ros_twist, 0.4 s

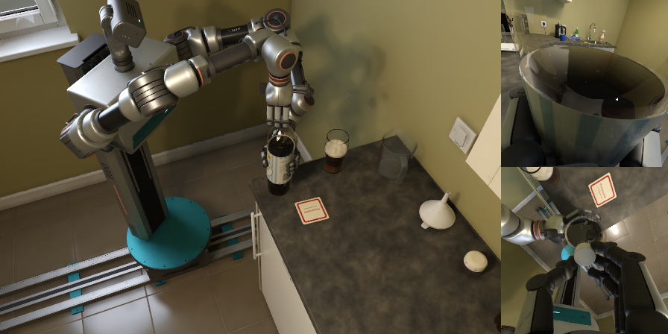R 592 50 338, 0 0 -100, 37 -93 0, 19, tips 0 -18 145, 23 18 146, 0 19 147, -23 11 145. L 607 23 159, 28 -96 -11, -95 -28 9, 58, tips 0 41 144, 23 -32 145, 0 -35 146, -23 -39 146. Base. Camera 1011 -816 1250, -34 55 -76, 87 48 -4

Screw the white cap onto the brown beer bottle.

right_twist: {linear: {x: -0.002, y: 0.004, z: 0.000}, angular: {x: 0.00, y: 0.00, z: -0.38}}
right_gripper: {position: 0.005}
right_thumb: {thumb_x: 0.000, thumb_y: 0.000, thumb_z: 0.000}
right_index: {index_x: 0.000, index_y: 0.000, index_z: 0.000}
right_middle: {middle_x: 0.000, middle_y: 0.000, middle_z: 0.000}
right_ring: {ring_x: 0.000, ring_y: 0.000, ring_z: 0.000}
left_twist: {linear: {x: 0.000, y: 0.000, z: 0.000}, angular: {x: 0.00, y: 0.00, z: 0.00}}
left_gripper: {position: 0.043}
left_thumb: {thumb_x: 0.000, thumb_y: 0.000, thumb_z: 0.000}
left_index: {index_x: 0.000, index_y: 0.000, index_z: 0.000}
left_middle: {middle_x: 0.000, middle_y: 0.000, middle_z: 0.000}
left_ring: {ring_x: 0.000, ring_y: 0.000, ring_z: 0.000}
cmd_vel: {linear: {x: 0.000, y: 0.000}, angular: {z: 0.000}}
